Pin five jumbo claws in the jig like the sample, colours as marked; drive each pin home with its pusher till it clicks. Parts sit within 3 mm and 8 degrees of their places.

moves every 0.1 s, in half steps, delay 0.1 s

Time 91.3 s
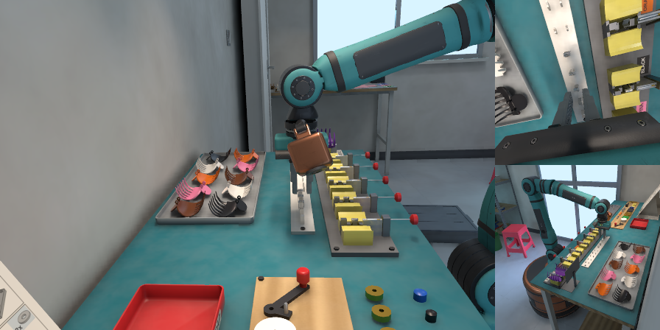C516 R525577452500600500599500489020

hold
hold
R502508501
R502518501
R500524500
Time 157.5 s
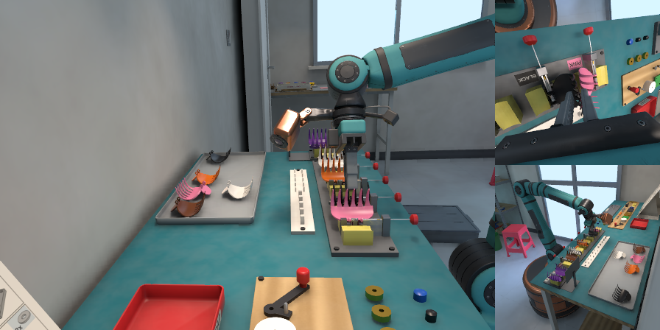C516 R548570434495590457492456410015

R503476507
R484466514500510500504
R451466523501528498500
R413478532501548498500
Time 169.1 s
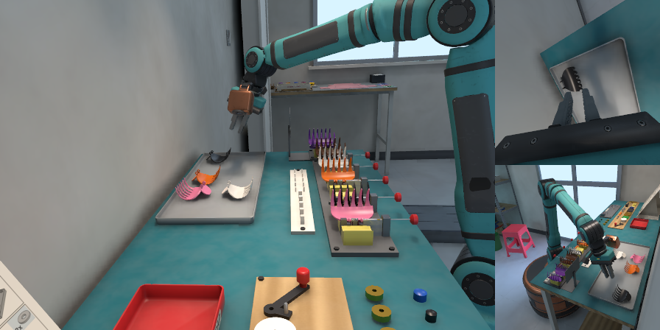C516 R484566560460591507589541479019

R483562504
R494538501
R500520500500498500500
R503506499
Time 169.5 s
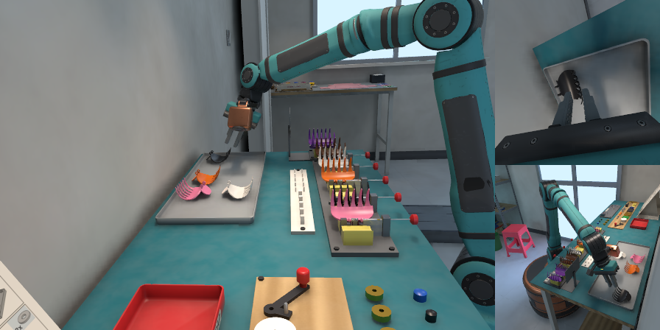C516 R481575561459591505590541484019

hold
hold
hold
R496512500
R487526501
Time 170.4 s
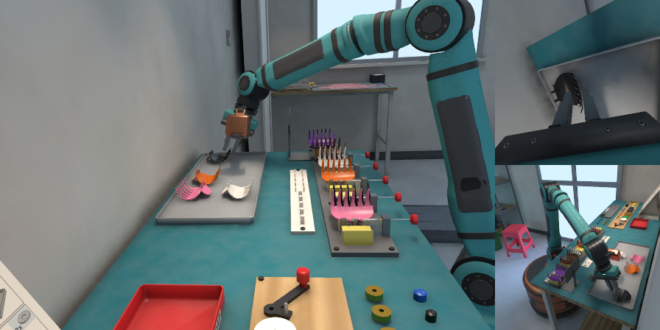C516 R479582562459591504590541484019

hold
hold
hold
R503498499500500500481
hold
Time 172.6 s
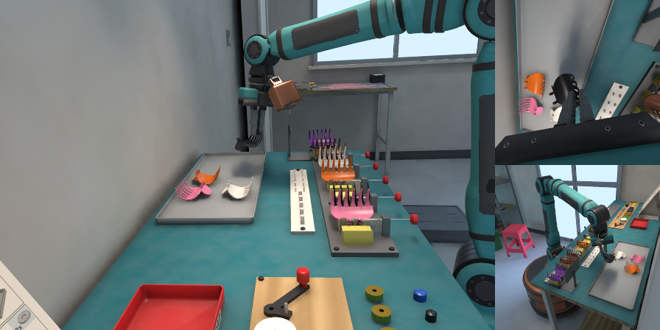C516 R506558520492599495588510546009

R594496366519440474500
R595496368521440475500
R595496368521440478500
R595496368522440481500
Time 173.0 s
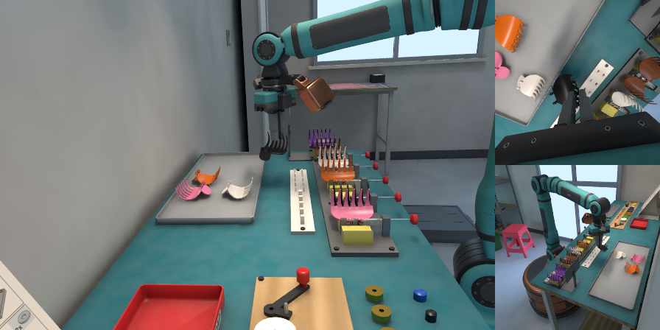C516 R520558499506600505569493572009

R593496367525440483500
R593494367526440486500
R590496372526444489500
R586496382525446490500
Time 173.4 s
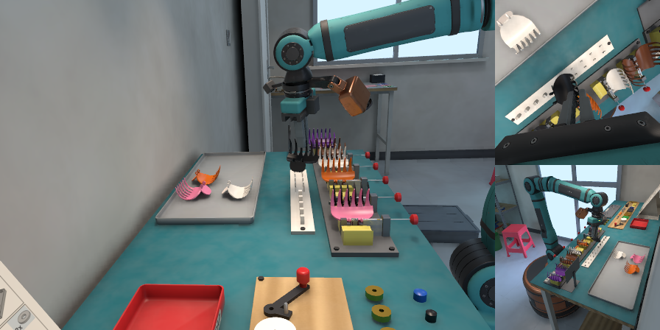C516 R534557478510597522541476588009

R579502394522452493500
R567506408520458494500
R550512430514468497500
R533516452508478498500
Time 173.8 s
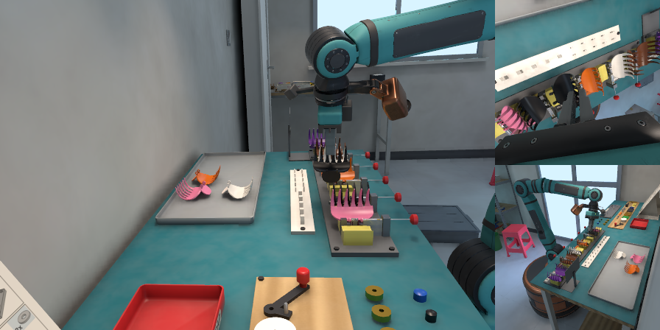C516 R546557461507593537516463591009

R519514474
R510508488501494498500
hold
hold
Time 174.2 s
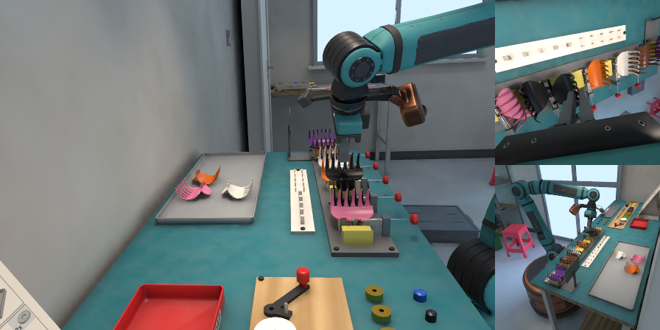C516 R549560456505592539509460591009

hold
R500506500499500502500
R500516500
R501530498
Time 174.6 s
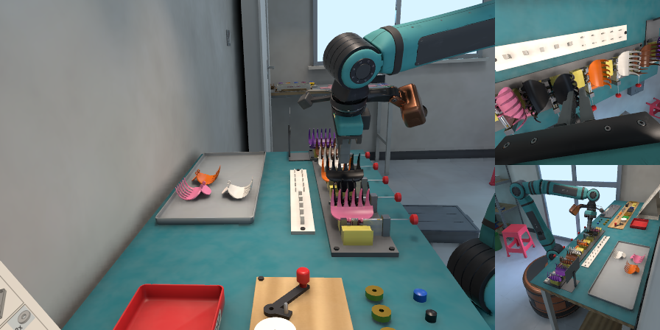C516 R549561456505592539509460591009

R499540497
R500544496
R501540498
R503528499
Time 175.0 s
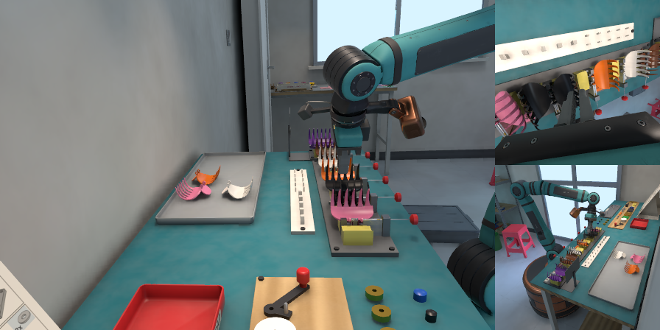C516 R549567456504592539509461591009

R503518499
hold
hold
hold
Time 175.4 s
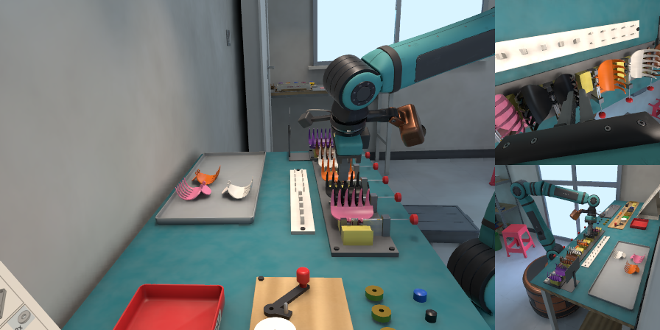C516 R549570456504592539509461592008

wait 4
R502498501499500502510
R502498501499500502507
hold
hold
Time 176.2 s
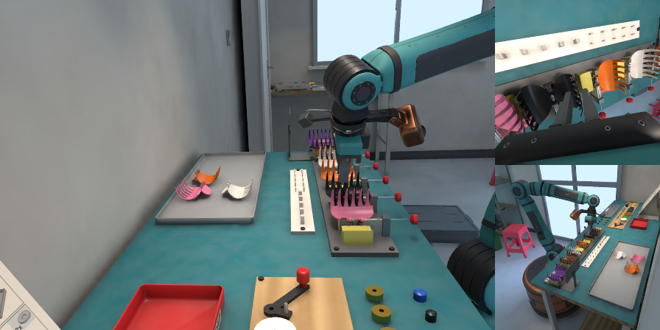C516 R549570456504592539509461592015

hold
R502486497
R500470496
R493440496498506499500
R484418502496516500500
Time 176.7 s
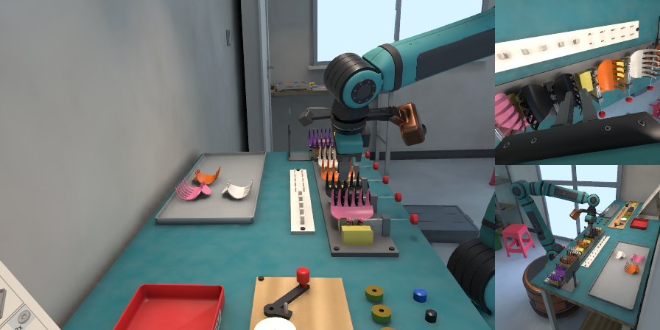C516 R549567455504592539509461592015

R456426519484540502500
R426454538475566505500
R401486553469586511500
R388508559469596515504
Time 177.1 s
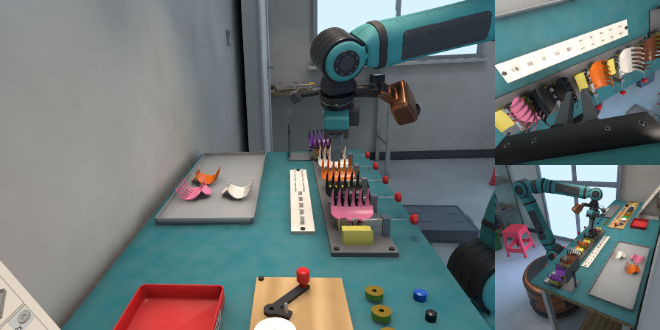C516 R541557458510595529531469590015

R387518560471600519500
R389522561473600523500
R389526561475600527500
R389528561479600532500
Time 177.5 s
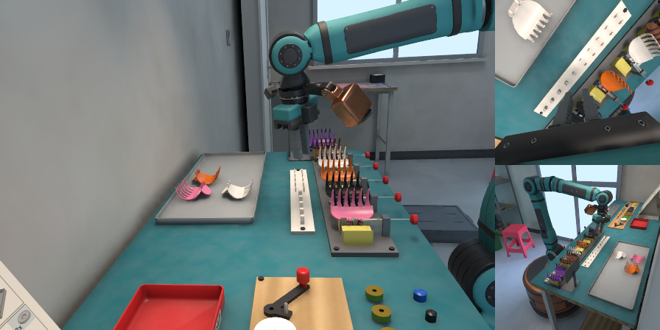C516 R523560468510599507576488564019

R390532560483598534500
R395538558487594535500
R409546548492582531500
R427550539498566525500
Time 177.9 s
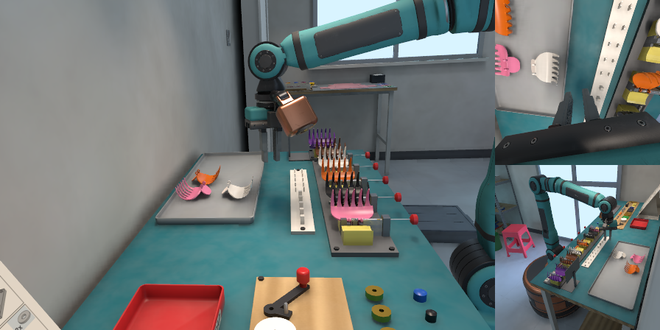C516 R506566477494600496599507515019

R453546524500544519500
R475540513
R491526503500510507500
hold
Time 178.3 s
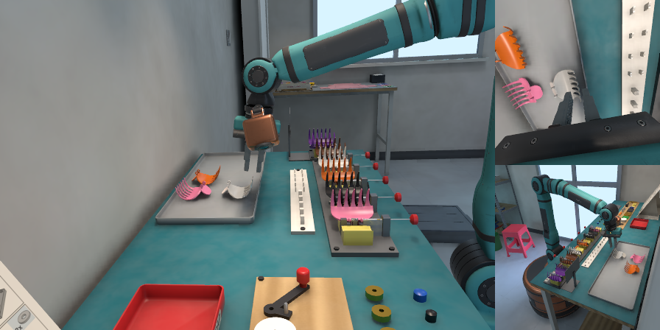C516 R498574482484599498598516491019

hold
hold
hold
R499514497501500498500
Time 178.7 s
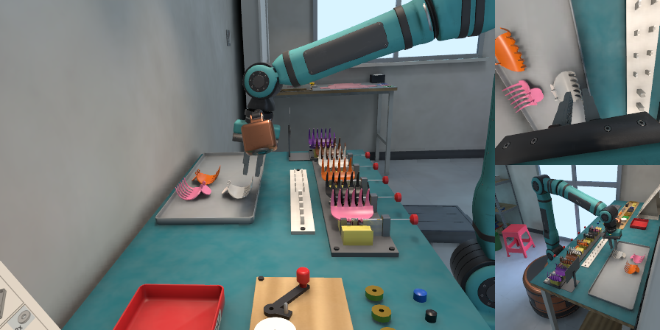C516 R498575482483598498598517490019

R497530498
R494540498
R494538498
R497528498
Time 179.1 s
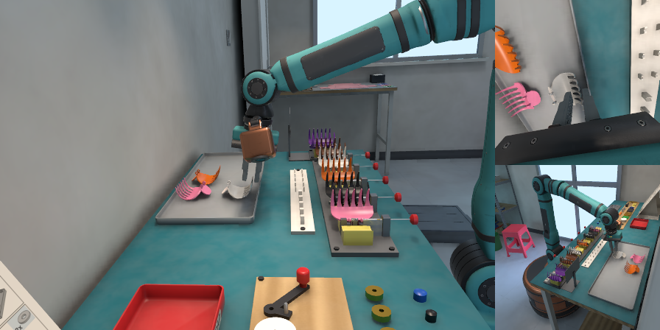C516 R497580482484599499598516490019

hold
R501506498
hold
hold
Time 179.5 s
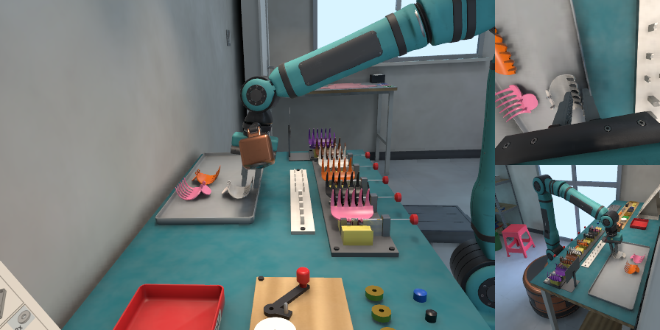C516 R496582482484599499598516490019

hold
R503498499500500500481
hold
hold
hold
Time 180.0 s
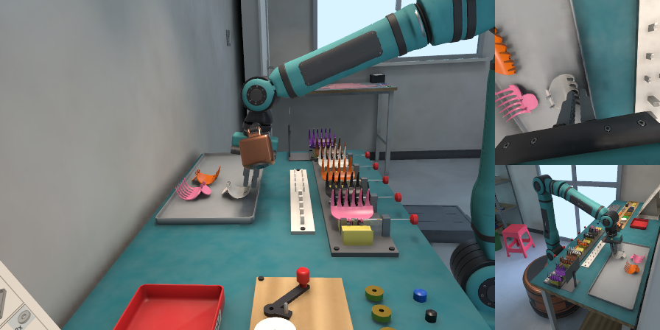C516 R496582482483599499598516490010

R503494499
R503480499
R509456501499506497500
R521424501500514493500
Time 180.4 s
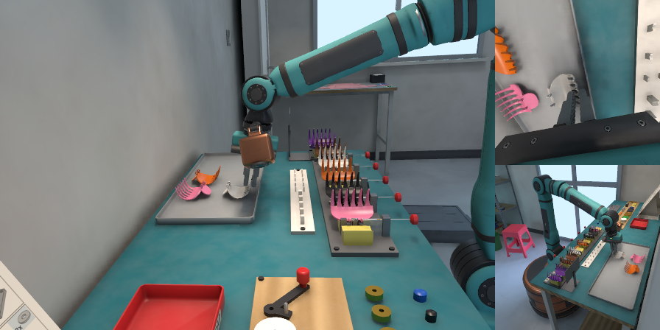C516 R496581482483599499598516490009

R540404504499530487500
R568394506496550481500
R592406509492568476500
R609426511488582471500
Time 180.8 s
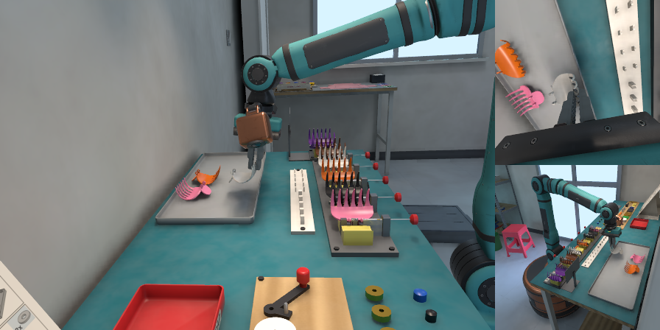C516 R503567482490600500596509472008

R620448513485590469500
R624466514480594468500
R629478514476596470500
R629486514471596474500
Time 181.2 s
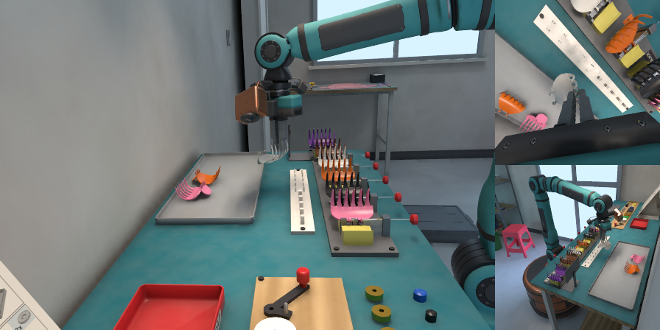C516 R521559484505600491571491430008

R627490513468596479500
R624492514468594484500
R614496512467586488500
R599500509472574491500
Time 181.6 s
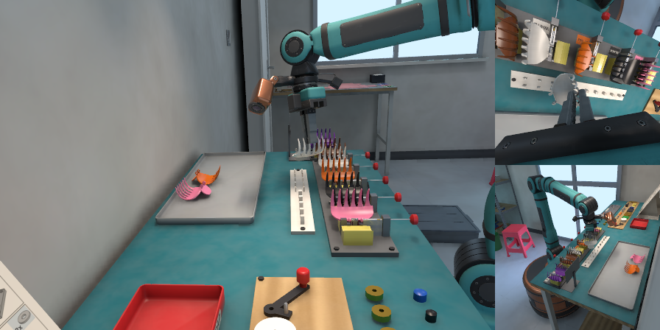C516 R539557486506596473530473409008

R577506507479558496500
R552512505487538499500
R531514503493522500500
R515510503496510500500
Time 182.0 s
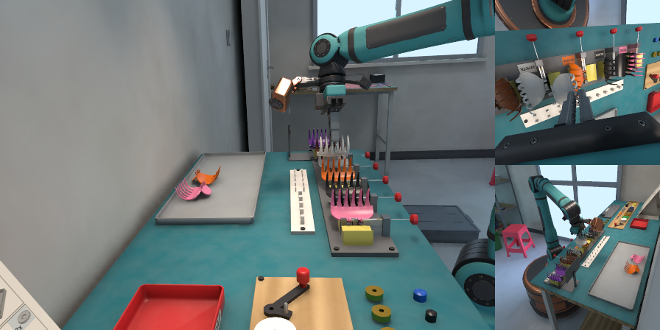C516 R553558488496591459495459409008

hold
hold
hold
hold
